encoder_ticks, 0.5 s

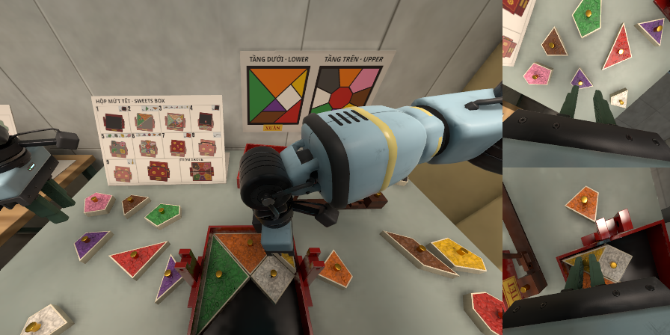R joints 139 16 -107 115 -76 89 12, 385 -77 80, -3 -29 -96, -99 12 -1, 12. L joints 144 76 -98 119 -78 100 -24, 417 383 162, 0 0 -100, -92 -39 0, 29. Torso joints 342. Base. Head 0 41. Camera 219 0 450, 75 0 -66, 0 -100 0
3632,2225,836,3360,1186,3062,2182,12,3690,2916,934,3400,1155,3183,1774,29,342,0,0,2048,2049,2520

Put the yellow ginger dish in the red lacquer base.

3623,2229,827,3359,1172,3056,2178,0,3690,2916,934,3400,1155,3183,1774,29,342,0,0,2048,2049,2520
